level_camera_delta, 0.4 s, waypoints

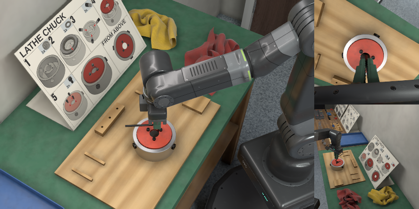R -7 1023 699, 0 100 -1, 3 -1 -100, 4. Camera 1147, -1 80 60, 100 1 0

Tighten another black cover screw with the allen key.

R495499488500408500496
